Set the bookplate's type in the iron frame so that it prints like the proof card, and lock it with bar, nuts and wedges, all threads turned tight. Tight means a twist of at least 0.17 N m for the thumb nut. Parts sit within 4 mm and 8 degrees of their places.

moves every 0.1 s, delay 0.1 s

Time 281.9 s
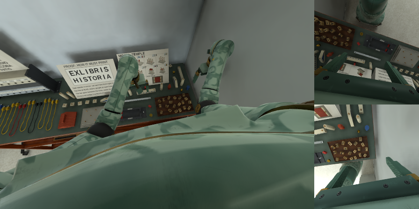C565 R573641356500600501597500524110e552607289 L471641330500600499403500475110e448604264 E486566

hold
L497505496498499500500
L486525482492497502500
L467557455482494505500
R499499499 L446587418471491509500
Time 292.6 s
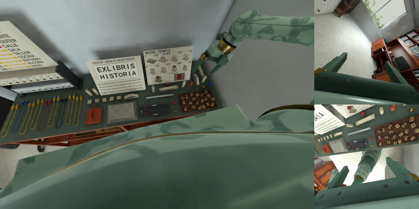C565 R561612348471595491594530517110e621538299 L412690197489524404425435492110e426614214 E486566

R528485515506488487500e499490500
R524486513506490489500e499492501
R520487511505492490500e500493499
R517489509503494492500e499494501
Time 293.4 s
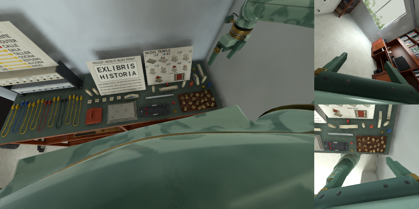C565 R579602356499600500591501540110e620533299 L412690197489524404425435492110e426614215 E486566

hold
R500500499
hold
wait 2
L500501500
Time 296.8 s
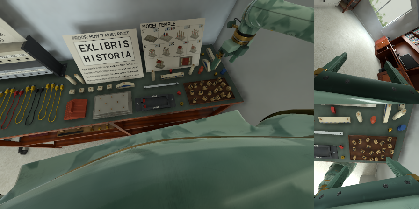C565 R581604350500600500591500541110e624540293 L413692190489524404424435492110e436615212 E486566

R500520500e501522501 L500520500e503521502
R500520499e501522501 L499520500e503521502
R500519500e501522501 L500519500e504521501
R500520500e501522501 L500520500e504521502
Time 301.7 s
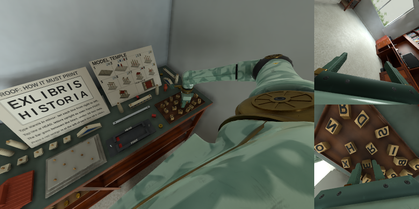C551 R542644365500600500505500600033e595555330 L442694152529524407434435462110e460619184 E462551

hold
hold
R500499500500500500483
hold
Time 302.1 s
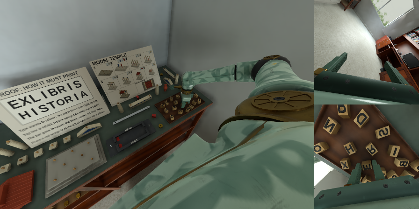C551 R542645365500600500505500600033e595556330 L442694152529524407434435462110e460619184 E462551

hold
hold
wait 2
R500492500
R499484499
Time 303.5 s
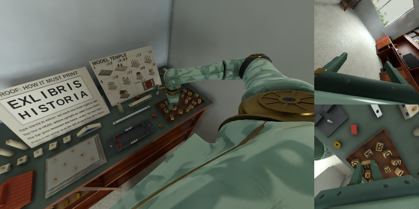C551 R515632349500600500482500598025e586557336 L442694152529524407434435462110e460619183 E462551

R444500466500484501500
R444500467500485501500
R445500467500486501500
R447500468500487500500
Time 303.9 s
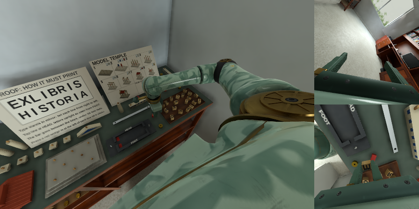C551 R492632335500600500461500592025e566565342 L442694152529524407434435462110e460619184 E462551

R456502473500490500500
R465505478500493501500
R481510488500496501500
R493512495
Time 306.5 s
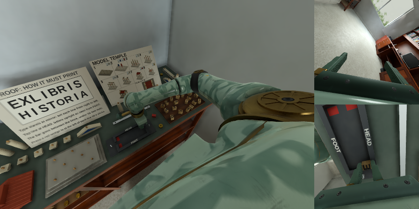C551 R475644325500600499448500585025e544576340 L442694152529524407434435462110e460619184 E462551

hold
R500499500
hold
hold
hold
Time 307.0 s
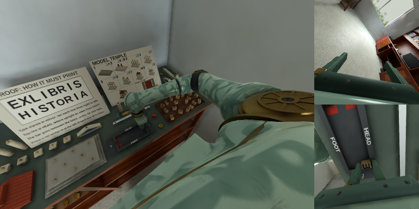C551 R475644325500600499448500585032e545576340 L442694152529524407434435462110e460619184 E462551

R500492500
R501484501500502500500
R510478504501510500500
R520478508500520499500
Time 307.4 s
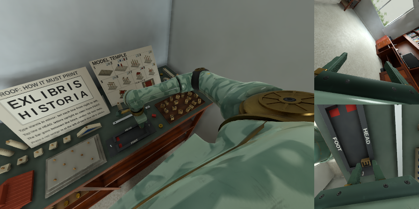C551 R476640325500600500450500587032e545574341 L442694152529524407434435462110e460619184 E462551

R532485513500531499500
R540494517500538500500
R542500517500542500500
R540500516500543499500
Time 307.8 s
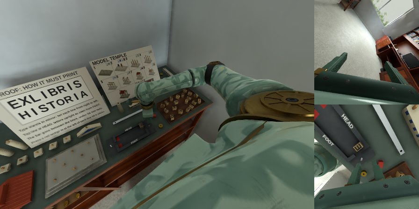C551 R490635331499600500494500600032e557568343 L442694152529524407434435462110e460619184 E462551

R538500515500543499500
R537500515500543499500
R537500515500543500500
R537500515500543500500
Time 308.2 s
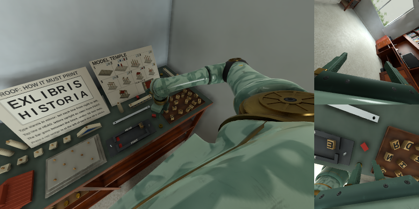C551 R505635338500600500554500584032e573563340 L442694152529524407434435462110e460619184 E462551

R538500515500544499500
R539500516500544499500
R540499517500542499500
R540499517501540499500
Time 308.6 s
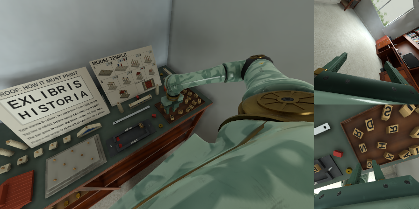C551 R521635344500600500593500536032e587558335 L442694152529524407434435462110e460619184 E462551

R538500515501535500500
R533501513500528500500
R523506509500518500500
R511510505500510499500
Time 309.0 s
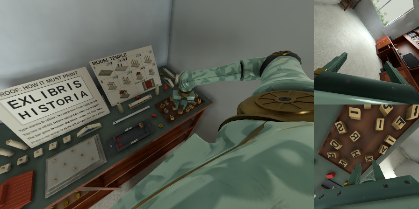C551 R536635351500600500600500490032e597552329 L442694152529524407434435462110e460619184 E462551

R504508502
hold
hold
R500499499
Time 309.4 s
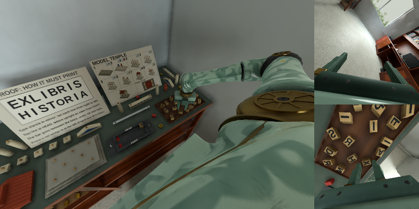C551 R538638351500600500599500485032e598552328 L442694152529524407434435462110e460619184 E462551

R500500499
R499504499
R499509498500501500500
R499512498
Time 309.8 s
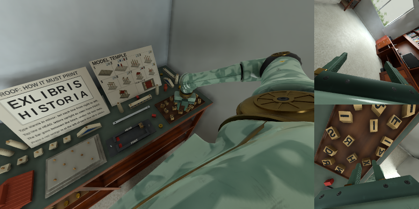C551 R537639351501600500599499485032e598552328 L442694152529524407434435462110e460619184 E462551

R499512499
R500510500
R500508500
hold
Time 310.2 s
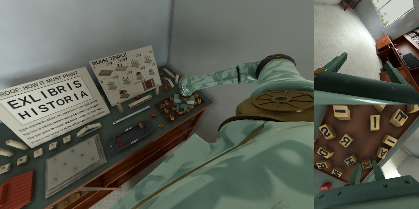C551 R537644351500600500599499484032e596554329 L442694152529524407434435462110e460619184 E462551

R500501500
hold
R500500500500500500484
hold
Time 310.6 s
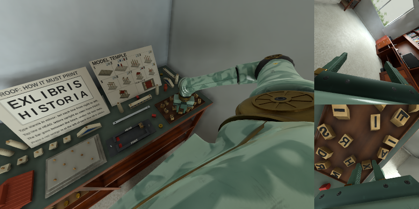C551 R537645351500600500599499484029e596555329 L442694152529524407434435462110e460619184 E462551

hold
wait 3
R500492499
R499483499500498501500
R493473497500490501500
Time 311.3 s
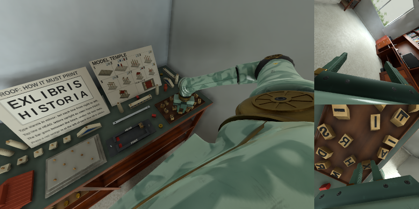C551 R537644351500600500599499484025e596554329 L442694152529524407434435462110e460619184 E462551

R483470493500481500500
R469477487500470500500
R458487482499462500500
R454495480499457500500e468514520
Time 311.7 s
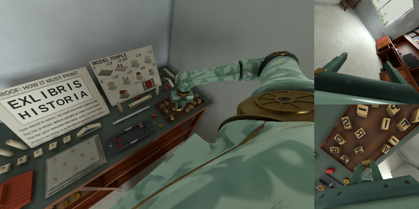C551 R530633348500600500600500510025e596553330 L442694152529524407434435462110e460619184 E462551

R456498481500456500500
R458500481500456500500
R459500481500456501500
R459500482499456501500
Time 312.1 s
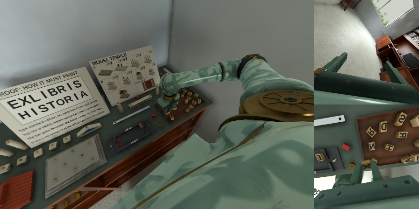C551 R512632340501600500575500566025e582559338 L442694152529524407434435462110e460619184 E462551

R460499482499456501500
R459500481500456501500
R458500481500457501500
R456499481500457500500
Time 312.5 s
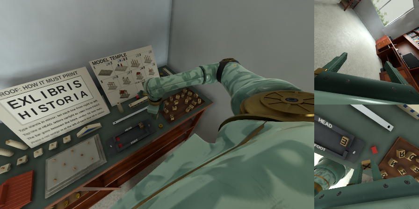C551 R495632332500600500520500598025e566565342 L442694152529524407434435462110e460619183 E462551

R455499481500458500500
R458502481500464501500
R464506483500472501500
R478510490500483501500
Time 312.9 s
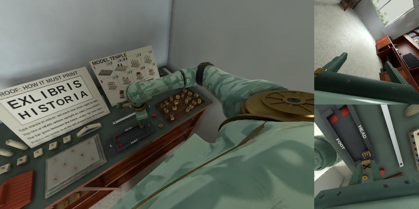C551 R477632324501600500463501593025e546569343 L442694152529524407434435462110e460619184 E462551

R491513496500492501500
R499509499500497500500
hold
hold
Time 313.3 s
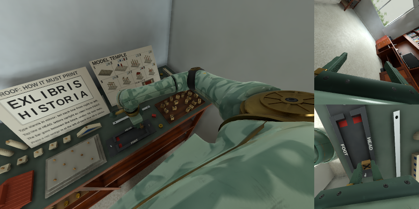C551 R471637321500600500447500585025e540573341 L442694152529524407434435462110e460619183 E462551

R501507500
R501513500
R501516500
R500513500
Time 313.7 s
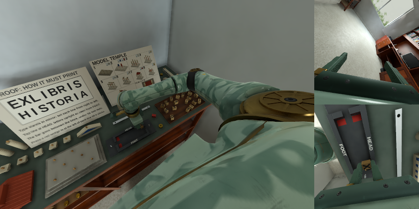C551 R471639321501600500447501585025e540575340 L442694152529524407434435462110e460619184 E462551

R501510501
R501506502
R501503503
hold
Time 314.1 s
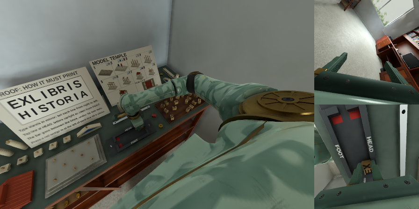C551 R471644322501600500447500585025e540577339 L442694152529524407434435462110e460619184 E462551

hold
R500500501500500500510
R500500501500500500507
hold
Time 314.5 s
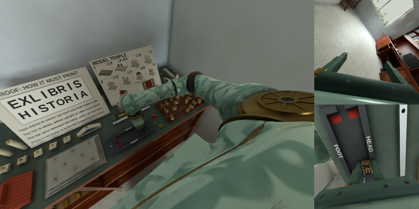C551 R471644323500600500447500585035e540577339 L442694152529524407434435462110e460619184 E462551

hold
hold
hold
R500492500
R502484501500502500500
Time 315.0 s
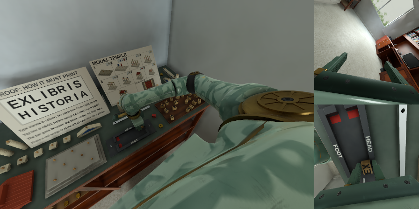C551 R471644323500600500447501585032e540577339 L442694152529524407434435462110e460619184 E462551

R511478507500510500500
R523478514500519500500
R538485524500530500500
R549495530500538500500
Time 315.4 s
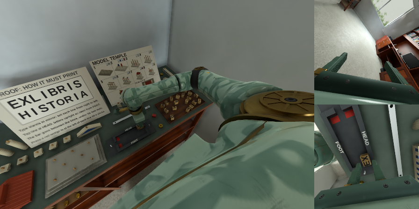C551 R476637325500600500459500591032e546572342 L442694152529524407434435462110e460619184 E462551

R551500532500543500500
R549500531500544499500
R547500529500545499500
R545500528500545499500
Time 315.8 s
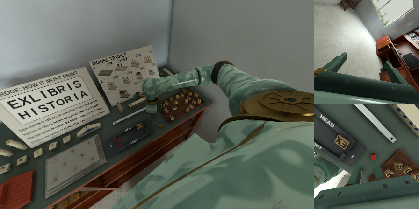C551 R496635338500600500517500599032e566566341 L442694152529524407434435462110e460619184 E462551

R543500527501545499500
R542500526501545499500
R541500526500545499500
R542500526500545500500
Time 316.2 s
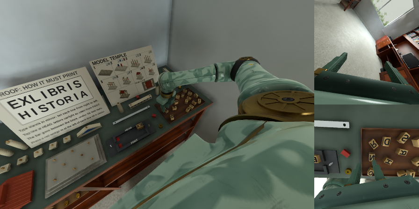C551 R514635350500600500573500568032e582560337 L442694152529524407434435462110e460619184 E462551

R542500526500544500500
R541499525501544499500
R541499526501545499500
R543500527500545499500
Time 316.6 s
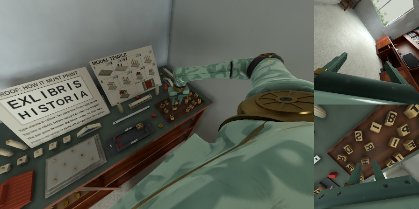C551 R531635361500600500600500509032e592555332 L442694152529524407434435462110e460619184 E462551

R545500528500545500500
R547500529501544499500
R548499530501543499500
R549499531500542499500
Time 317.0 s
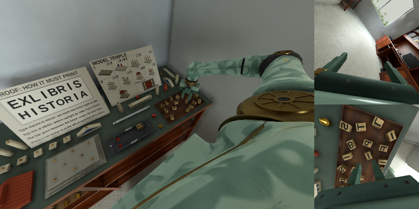C551 R550635372500600500585500447032e598551328 L442694152529524407434435462110e460619184 E462551

R545500528500535500500
R538501524501527500500
R525505515501516499500
R513508508501508499500
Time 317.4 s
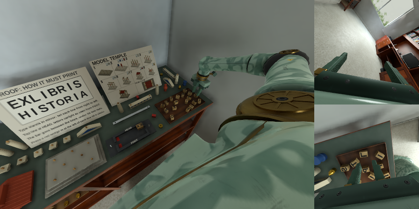C551 R568635384499600499547500412032e600550327 L442694152529524407434435462110e460619183 E462551

R504507502500503499500
R501503500500501500500
hold
hold
